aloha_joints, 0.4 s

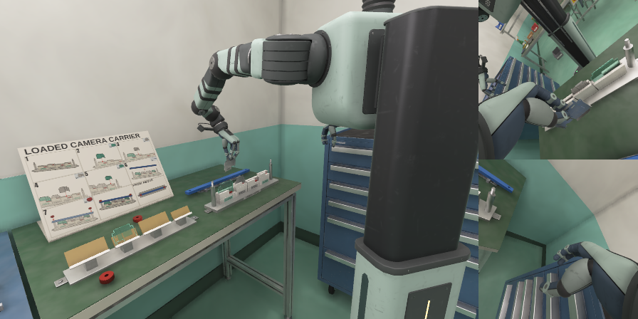R joints 116 29 45 129 52 37 0, 447 -152 181, 0 0 -100, 100 0 0, 46, tips 13 10 105, 20 69 105, 5 68 105, -8 34 56. L joints 101 18 -11 55 -64 -65 -97, 487 279 148, 1 4 -100, 65 76 4, 1, tips 12 -31 105, 20 -43 106, 5 -45 106, -8 -35 50. Torso joints 816. Base. Camera -467 443 391, 95 -20 -25, -22 -98 -4
[1.765, 0.314, -0.197, 0.961, -1.113, -1.134, -1.702, 0.01, 0.012, -0.031, 0.105, 0.020, -0.043, 0.106, 0.005, -0.045, 0.106, -0.008, -0.035, 0.050, 2.028, 0.513, 0.788, 2.250, 0.914, 0.649, 0.007, 0.57, 0.013, 0.010, 0.105, 0.020, 0.069, 0.105, 0.005, 0.068, 0.105, -0.008, 0.034, 0.056, 0.816, 0.000, 0.000, 0.000]

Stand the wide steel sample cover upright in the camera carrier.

[1.716, 0.129, -0.236, 0.987, -1.185, -1.083, -1.748, 0.00, 0.014, -0.039, 0.103, 0.019, -0.039, 0.105, 0.005, -0.042, 0.104, -0.008, -0.035, 0.050, 2.028, 0.513, 0.788, 2.252, 0.916, 0.650, 0.009, 0.57, 0.013, 0.010, 0.105, 0.020, 0.069, 0.105, 0.005, 0.068, 0.105, -0.008, 0.034, 0.056, 0.816, 0.000, 0.000, 0.000]
